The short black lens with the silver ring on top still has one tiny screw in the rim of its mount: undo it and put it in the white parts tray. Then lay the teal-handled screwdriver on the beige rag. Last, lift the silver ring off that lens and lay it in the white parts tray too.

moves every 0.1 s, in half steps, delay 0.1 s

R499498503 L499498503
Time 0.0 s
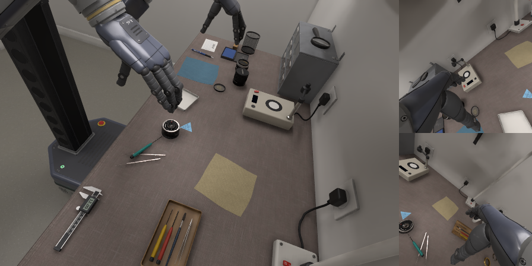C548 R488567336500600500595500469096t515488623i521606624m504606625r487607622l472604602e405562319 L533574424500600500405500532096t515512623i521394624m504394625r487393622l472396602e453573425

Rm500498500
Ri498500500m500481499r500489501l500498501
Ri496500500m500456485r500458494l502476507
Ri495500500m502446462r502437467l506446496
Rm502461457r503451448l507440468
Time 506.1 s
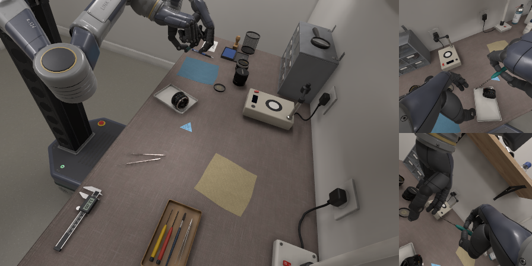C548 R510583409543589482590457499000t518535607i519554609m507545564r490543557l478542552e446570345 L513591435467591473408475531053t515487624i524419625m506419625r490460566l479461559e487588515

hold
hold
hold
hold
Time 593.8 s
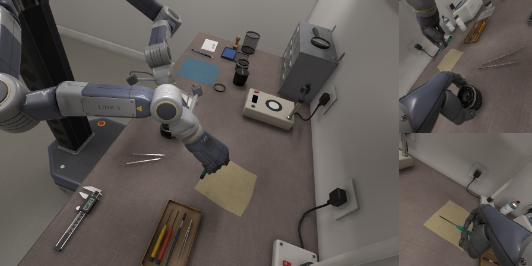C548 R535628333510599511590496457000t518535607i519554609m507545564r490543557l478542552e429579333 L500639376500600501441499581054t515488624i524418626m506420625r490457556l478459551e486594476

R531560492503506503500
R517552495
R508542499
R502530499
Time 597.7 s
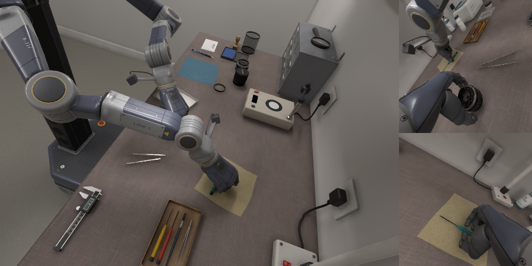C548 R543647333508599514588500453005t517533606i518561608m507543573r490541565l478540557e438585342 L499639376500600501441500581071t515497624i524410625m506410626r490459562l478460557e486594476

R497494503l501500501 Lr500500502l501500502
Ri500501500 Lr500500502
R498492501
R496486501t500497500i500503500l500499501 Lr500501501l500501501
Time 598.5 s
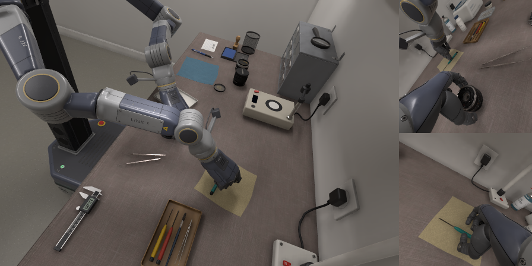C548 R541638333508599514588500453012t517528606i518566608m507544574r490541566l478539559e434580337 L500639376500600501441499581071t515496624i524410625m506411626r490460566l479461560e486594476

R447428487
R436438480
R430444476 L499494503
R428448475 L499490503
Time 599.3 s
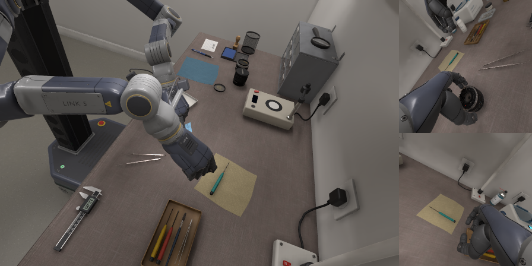C548 R514613323508599513588500453013t517528606i518567608m507544574r490541566l478539559e407574321 L499636376500600501441499581071t515496624i524410625m506411626r490460566l479461560e486592476

R453464484 L499492503
R466474490 L499494503
R481486495
hold
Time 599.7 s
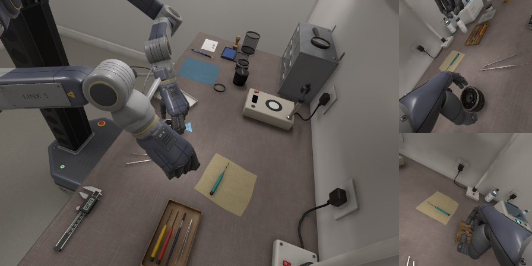C548 R505606319508599514588500453013t517528606i518567608m507544574r490541566l478539559e400573320 L499634376500600501441500581071t515496624i524410625m506411626r490460566l479461560e487592476

R499498503
hold
hold
hold
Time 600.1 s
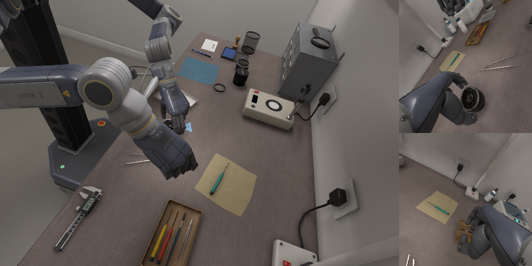C548 R505606319507599514588500453013t517528606i518567608m507544574r490541566l478539559e400573320 L499634376500600501441499581071t515496624i524410625m506411626r490460566l479461560e487592476

Lt500494500i500506500m500505499
hold
Lt500494500i500506500m500505500
Lt500495500i500506500m500505500
Lt500495500i500506500m500505500
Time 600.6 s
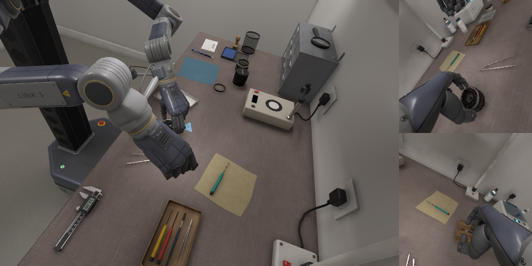C548 R505606319507599514588500453013t517528606i518567608m507544574r490541566l478539559e400573320 L499634376500600501441499581057t515489624i524418625m506417625r490460566l479461560e487592476

Lt500500501i500501500m500505500
Lt500501500i500499500m500505500
Lt500498500i500501500m501500500
Lt500492499i499504500m500501499r500500499l500499498
Lr500500497l501500497
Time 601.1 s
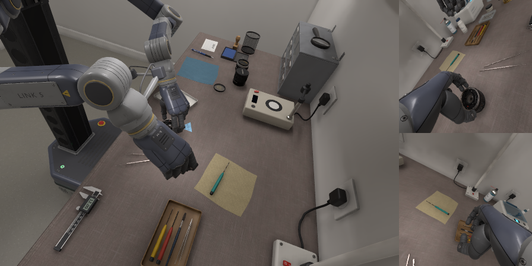C548 R505606319507599514588500453013t517528606i518567608m507544574r490541566l478539559e400573320 L499634376500600501441499581055t515490624i524419625m507420625r490460566l478461560e487592476

Lm500502500l501500497
Li500504500m500502500r500500497l501500497
Lt501495500r500500497
Ll500499498
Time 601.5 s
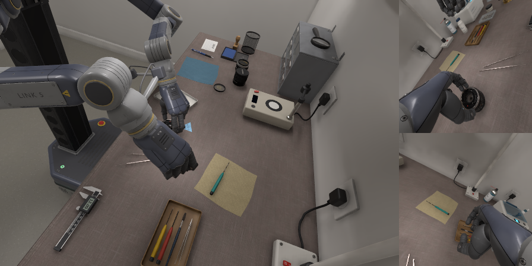C548 R505606319507599514588500453013t517528606i518567608m507544574r490541566l478539559e400573320 L499634376500600501441500581053t515487624i524419625m506420625r491460562l479461556e487592476

hold
Lr499499499l500499499
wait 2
L499498503r500499499
hold
L499498503t500494500i500505500m500503500
L499496503
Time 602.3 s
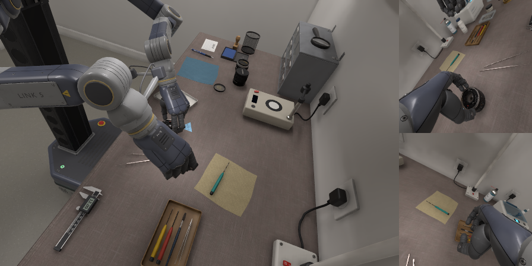C548 R505606319507599514588500453013t517528606i518567608m507544574r490541566l478539559e400573320 L499634376500600501441499581052t515487624i524420625m506421625r490459559l479459554e487592476

hold
L498496501
Lt501494500i499505500m500503500
L499496503
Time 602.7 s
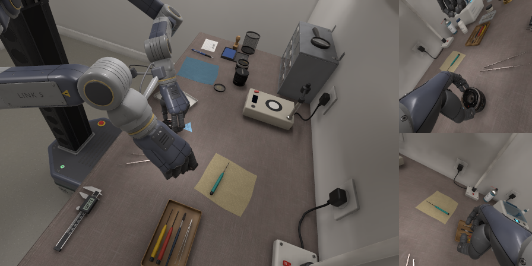C548 R505606319507599514588500453013t517528606i518567608m507544574r490541566l478539559e400573320 L499633376500600501441499581046t515484624i524423626m506423625r490459559l479459554e487592476

L499496503t500495500m500503500
L499496503t500496499i500504499m500504499
Lt500496499
hold
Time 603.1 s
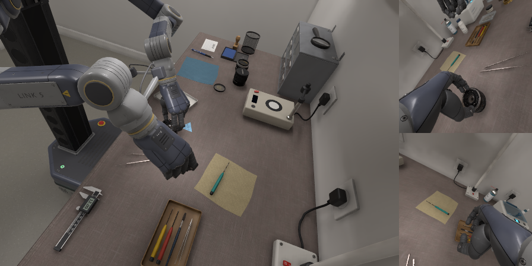C548 R505606319507599514588500453013t517528606i518567608m507544574r490541566l478539559e400573320 L499633376500600501441499581040t515481624i524427625m506425625r490459559l479459554e487591476

hold
Lt500497500i500499500m500502500
Lt500503500i500494500m500496500r500500502l500500502
Lt500509500i500489500m500491500l500501504
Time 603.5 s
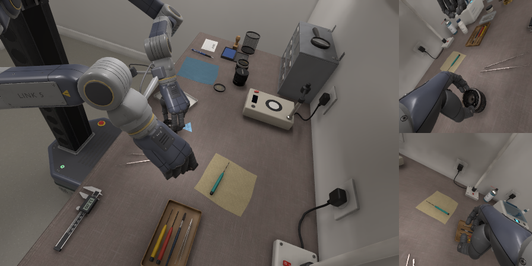C548 R505606319507599514588500453013t517528606i518567608m507544574r490541566l478539559e400573320 L499633376500600501441499581040t515481624i524427625m506425625r490459559l479459554e487591476

Lt500512500i500488500m500489500r500501506
hold
Lt500504500r500501503l500500502
Lr500500501
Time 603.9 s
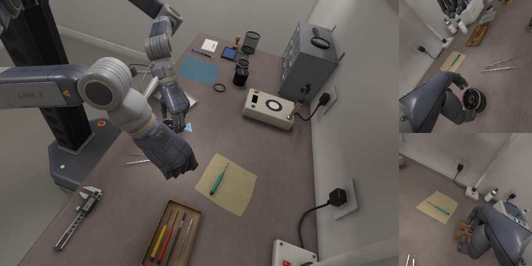C548 R505606319507599514588500453013t517528606i518567608m507544574r490541566l478539559e400573320 L499633376500600501441499581064t515492624i524414625m506414625r490460565l478460558e487591476

Lr500500501
L499502503l501501501
L499504503
L499506503
L499508503
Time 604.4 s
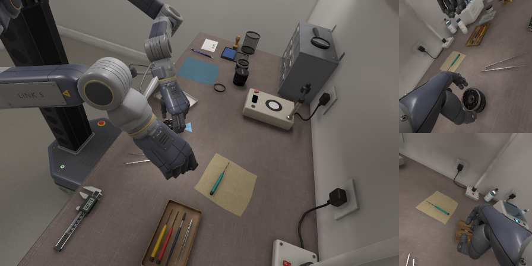C548 R505606319507599514588500453013t517528606i518567608m507544574r490541566l478539559e400573320 L499633376500600501441500581064t515493624i524414625m506414625r490460566l479461560e487592476

L499508503
L499504503
L499502503
hold
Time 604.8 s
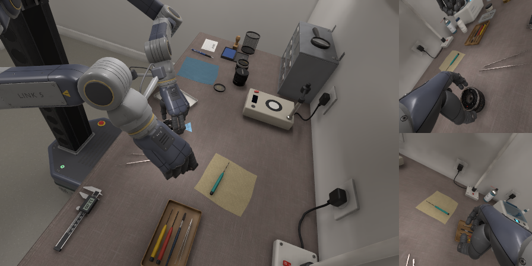C548 R505606319507599514588500453013t517528606i518567608m507544574r490541566l478539559e400573320 L499635376500600501441499581064t515493624i524414625m506414625r490460566l479461560e486593476

hold
hold
Lt500494500i500506500m500505500
hold
Lt500499500i500506500m500505500
